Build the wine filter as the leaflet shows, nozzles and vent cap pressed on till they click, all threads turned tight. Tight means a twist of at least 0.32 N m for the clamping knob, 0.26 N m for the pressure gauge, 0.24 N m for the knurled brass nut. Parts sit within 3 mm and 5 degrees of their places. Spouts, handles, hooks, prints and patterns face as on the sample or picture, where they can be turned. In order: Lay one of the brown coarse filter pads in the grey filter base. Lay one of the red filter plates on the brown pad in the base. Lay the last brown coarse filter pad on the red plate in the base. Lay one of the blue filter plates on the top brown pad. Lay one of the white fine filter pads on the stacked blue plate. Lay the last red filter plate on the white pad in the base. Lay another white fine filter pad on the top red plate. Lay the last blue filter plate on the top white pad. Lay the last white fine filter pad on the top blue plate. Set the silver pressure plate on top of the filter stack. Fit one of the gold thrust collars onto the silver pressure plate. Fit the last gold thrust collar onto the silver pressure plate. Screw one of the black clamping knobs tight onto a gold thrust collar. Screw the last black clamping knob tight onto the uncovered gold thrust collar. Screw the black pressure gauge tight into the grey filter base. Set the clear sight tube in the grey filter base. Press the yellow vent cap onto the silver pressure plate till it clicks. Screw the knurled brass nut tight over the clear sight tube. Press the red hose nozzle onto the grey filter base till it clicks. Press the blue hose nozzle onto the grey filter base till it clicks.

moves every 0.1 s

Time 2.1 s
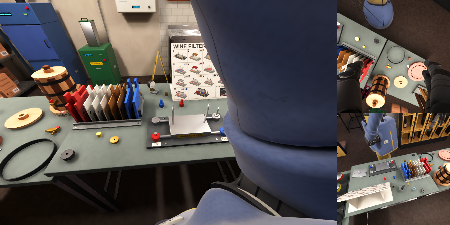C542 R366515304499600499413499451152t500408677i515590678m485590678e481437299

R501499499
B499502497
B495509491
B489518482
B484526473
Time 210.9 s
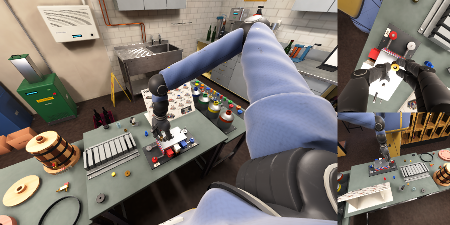C542 R489655364499600501419498558011t500483676i515516678m485517678e582524392

R499510499
R500506499
R500504498
R500502498
R500502498
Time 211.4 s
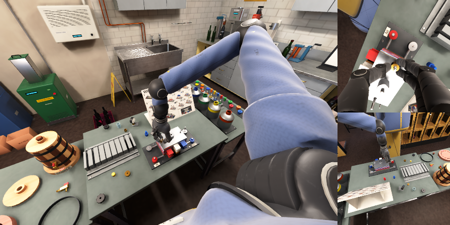C542 R489660364499600501419498558011t500483676i515516678m485517678e581527393

hold
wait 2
R499499499
Rt500503499i500498499m500497499
Rt500501500i500499500m500499500
Rt500498500i500502500m500502500
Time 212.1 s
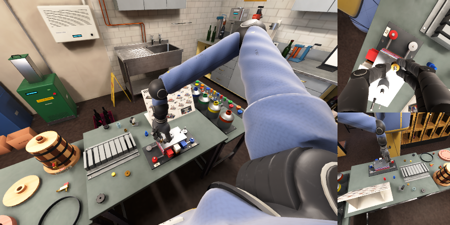C542 R489660364499600501419498558012t500483677i515516678m485517679e581527393

R500499498500499500500t500497500i500503500m500503500
Rt500496500i500504500m500504500
Rt500491500i500508500m500508500
R499498499500499500500t500490500
Rt500491500m500504499
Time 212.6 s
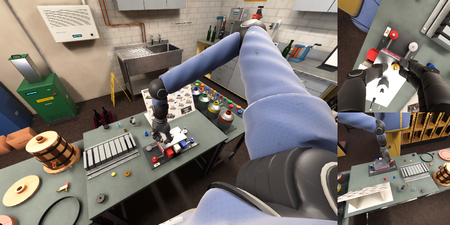C542 R489660364499600501418499557030t500473676i515524678m485525679e581527393

Rt500497500
Rt500501500
R500493498
R500482498
R499475499500499500500t500499500i500502500m500502500e509486495
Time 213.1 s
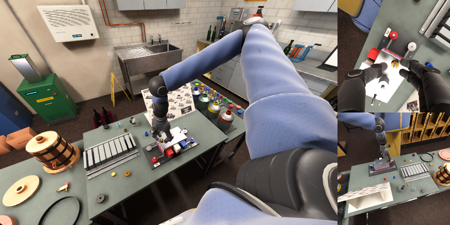C542 R489655363499600501418498557031t500472676i515525678m485526678e583525392

R497474500e507484495
R489477505500496499500e495485497
R476482513500491498500
R465491519499488499500
R458502523499487499500e464499507
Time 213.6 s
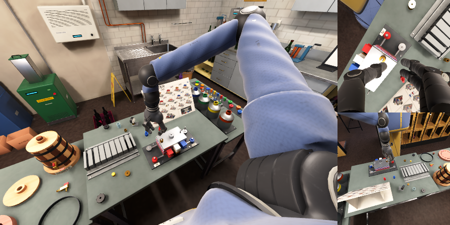C542 R477647371500600500410500544034t500471676i515527678m485527678e575517392

R457510524500487500500e462505508
R457514524501487500500e462509508
R459516523501488501500e462510506
R459517523501488501500e462511505
R459518523501488501500e462513504
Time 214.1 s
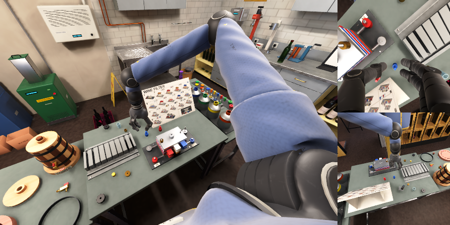C542 R454656385501600499402501521034t500471676i515527678m485527678e552521396

R459519523501489501500e462515503
R458518524501489501500e460513501
R458518524501489501500
R459519523501489501500
R459519523501489501500
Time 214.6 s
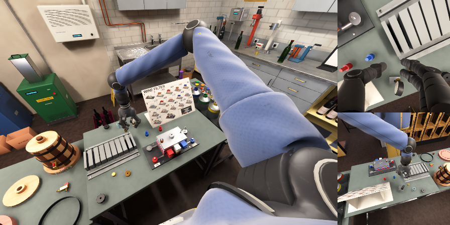C542 R431667399501600499400501499034t500471676i515527678m485527678e529528396

R460518523501489501500e457516495
R461518522502489501500e457514493
R469518517502491501500e465517494
R482518510501495501500e477516496
R493514504501498501500e490514499
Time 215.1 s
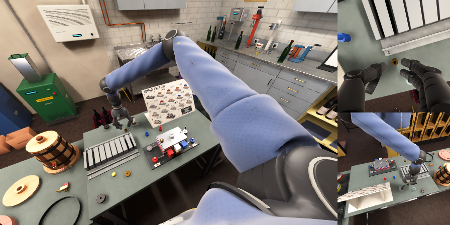C542 R416678408501600499401500484034t500471676i515527678m485527678e509535393

R498506501e496509500
hold
hold
hold
hold
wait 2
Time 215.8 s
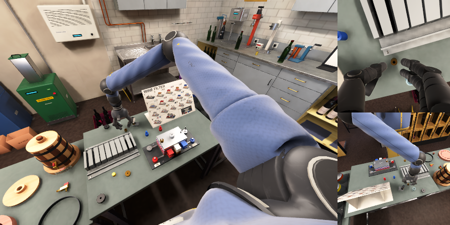C542 R415678409500600500401500484034t500471676i515527678m485527678e509536393

hold
R501498498
hold
hold
hold
R500509499
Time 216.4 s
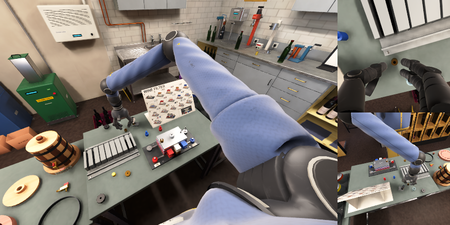C542 R415678409500600500401500484034t500471676i515527678m485527678e509536393

R501518500
R501520500
R500516500500500500500
R500510499
R500504498
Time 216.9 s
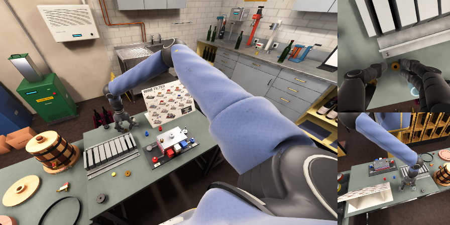C542 R416688409500600500401500484034t500471676i515527678m485527678e507543393

R500500498
hold
R499499499t500504500i500495500m500497500
Rm500496500
Rt500504500i500495500m500496500
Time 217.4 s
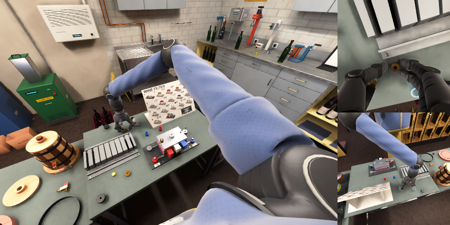C542 R416688409500600500401500484029t500474676i515524678m485525678e507543393

Rt500504500i500495500m500496500
Rt500504500i500495500m500496500
Rt500504500i500495500m500496500
Rt500504500i500495500m500496500
Rt500504500i500495500m500496500
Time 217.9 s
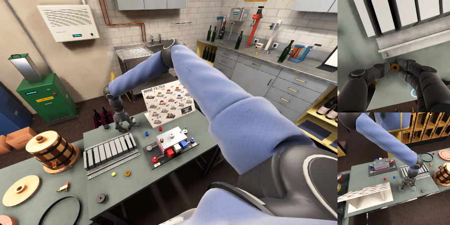C542 R416688409500600500401500484017t500479676i515517678m485520678e507543393

Rt500504500i500495500m500496500
Rt500504500m500496500
Rt500501500i500499500m500499500
Rt500504498i500497498m500498499
Rt500506497i500495498m500496498
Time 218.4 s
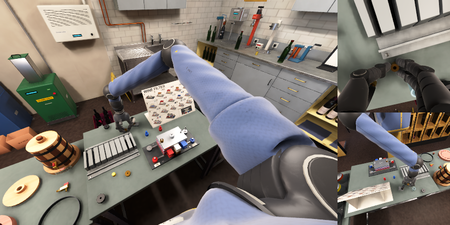C542 R416688409500600500401500484012t500482676i515514678m485517678e507543393

hold
R500497499t500506498m500495498
R500491499
R500484498e499491499
R502480497
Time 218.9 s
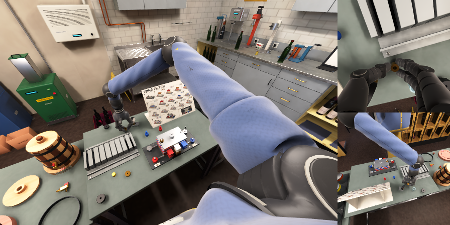C542 R416684409500600500401500484010t500483676i515514678m485517678e508541393

R507480496500501500500
R518479495500503500500
R529479492500504500500
R538478489500505499500e537485506
R542476488500506499500e540483505
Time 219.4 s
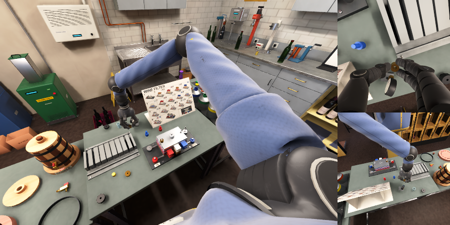C542 R430673405500600501400500491010t500483676i515514678m485517678e522532395

R544476487499507500500e544485504
R545478487499507500500e547488503
R546481487500506499500e545489501
R546482487499506499500e543489499
R546483486499507499500e546492498
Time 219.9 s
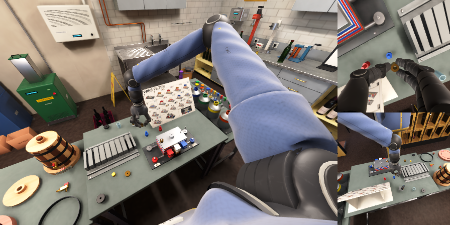C542 R456662398499600500400499503010t500483676i515514678m485517678e548523396

R547484486499507499500e549496497
R547484487499507499500e549496495
R547484487500507499500e546493492
R547485486500507499500
R547485486499507499500
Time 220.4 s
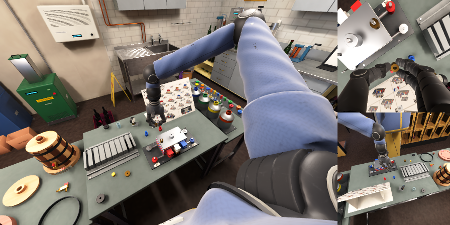C542 R482654391499600501401499517010t500483676i515514678m485517678e576519392

R546485486499507499500
R547486486500506499500e550498484
R547486487500506499500
R546485487499507499500
R545486487499507499500
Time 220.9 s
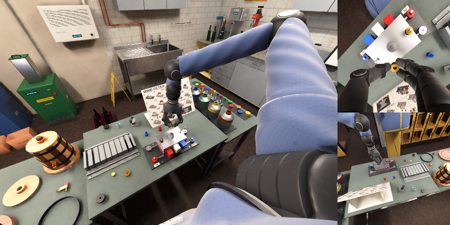C542 R508646384499600500404499530010t500483676i515514678m485517678e605520382

R542489488500506499500e548506477
R531497491500504499500
R518504494500503499500
R507504497
hold
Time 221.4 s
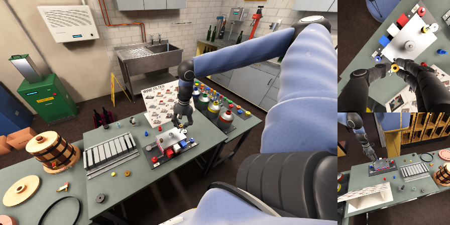C542 R520646381499600500406499535010t500483676i515514678m485517678e620523375

hold
R499498498500500499500
hold
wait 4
R499499498
hold
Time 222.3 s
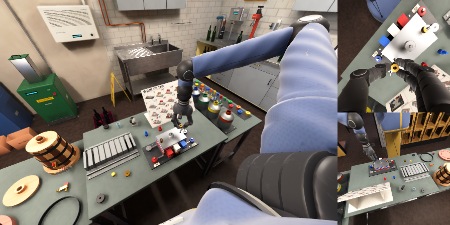C542 R520646381500600500406500535010t500483676i515514678m485517678e620523375

hold
R499498499
hold
R499502498500500501500
R499510497
R500512497500500501500
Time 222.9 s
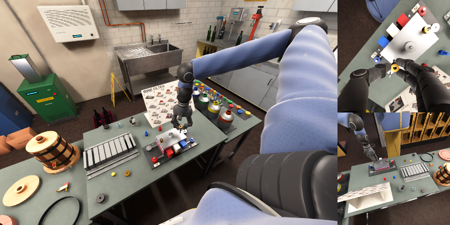C542 R520650381499600500406500535010t500483676i515514678m485517678e620524376

R500508499500500501500
R500504500
R499502500
R499501499
R499502499
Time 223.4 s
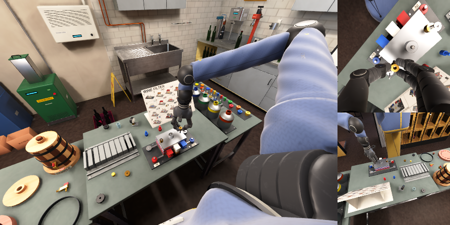C542 R520652381499600500406499535010t500483676i515514678m485517678e620526376

R500502498
hold
hold
hold
R499503499
R499509499
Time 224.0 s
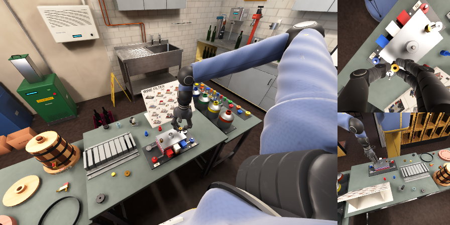C542 R520654381499600500406499535010t500483676i515514678m485517678e620527376

R499511499e506515501
R500509499e507518500
R500507499
R499505499
R498502499
